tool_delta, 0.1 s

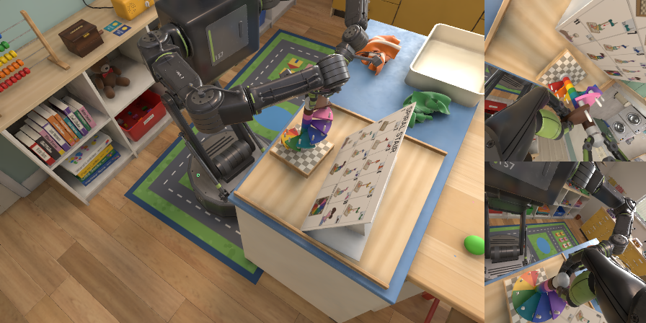R 164 677 646, 0 100 -1, 5 1 100, 22, tips 14 28 124, 23 66 125, 7 65 125, -10 42 57, -22 41 52. L 194 728 706, -71 0 -70, 0 -100 0, 2, tips 15 -35 125, 24 -51 126, 6 -53 124, -10 -42 56, -22 -42 51. Base. Camera 1713, -5 84 54, 100 6 0

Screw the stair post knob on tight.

R501501502500500547485t505537484i497480493m499483493r500500500l500500499 L500500500500500500498t502482494i498507497m499504498r500500500l501500500 B500500500
